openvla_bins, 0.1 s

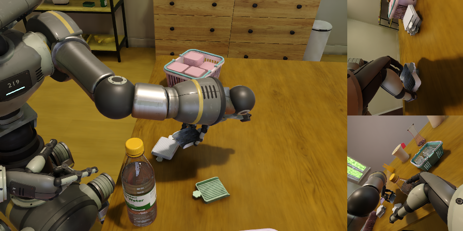R -193 80 528, 42 -43 80, 84 51 -17, 61, tips 13 -11 103, 13 89 104, 5 37 62, -9 34 56, -18 32 50. L 48 59 828, -46 84 30, 51 53 -68, 41, tips 12 -3 104, 12 -74 105, 5 -38 52, -9 -35 47, -18 -35 43. Camera 626, 0 -79 -61

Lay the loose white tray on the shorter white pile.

128 128 128 128 128 128 192 128 128 128 128 128 128 128 128 128 128 128 128 128 128 128 123 128 129 128 117 119 82 128 128 128 128 128 128 128 128 128 128 128 128 128 128 128
